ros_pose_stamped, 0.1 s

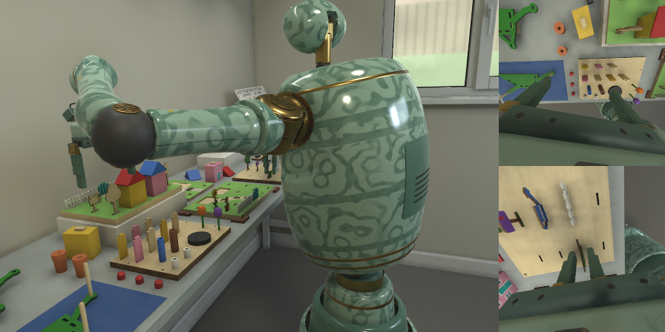R 484 -290 27, 0 0 -100, -97 -26 0, 22. L 404 439 207, 0 0 -100, 0 -100 0, 110. Base. Camera -338 862 420, 61 -75 -25, -79 -62 -5
right_pose: {position: {x: 0.4844, y: -0.2896, z: 0.0273}, orientation: {x: -0.794, y: 0.608, z: 0.001, w: 0.001}}
right_gripper: {position: 0.0216}
left_pose: {position: {x: 0.4039, y: 0.4393, z: 0.2072}, orientation: {x: -1.000, y: 0.000, z: -0.002, w: 0.000}}
left_gripper: {position: 0.1100}
base: {forward: 0.0000, left: 0.0000, turn_left: 0.000}

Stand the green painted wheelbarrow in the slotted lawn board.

right_pose: {position: {x: 0.4845, y: -0.2889, z: 0.0225}, orientation: {x: -0.794, y: 0.608, z: 0.001, w: 0.002}}
